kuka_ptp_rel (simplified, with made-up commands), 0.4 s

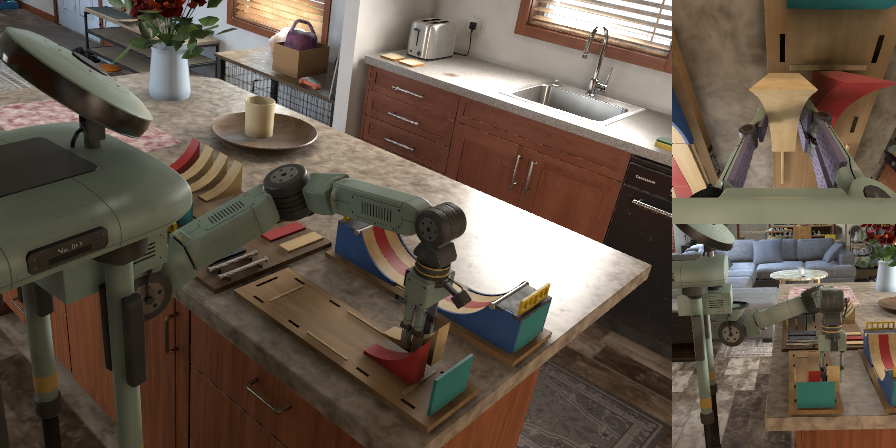R joints 11 112 83 82 69 99 -1, 538 -456 60, 0 0 -100, -100 10 0, 36. Torso joints 610. Base. Camera -447 -928 837, 73 51 -46, 62 -78 10

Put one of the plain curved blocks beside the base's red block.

PTP_REL {A1 -0.09, A2 -0.99, A3 0.83, A4 1.04, A5 0.79, A6 -1.20, A7 -0.46}
GRIP(0.5)
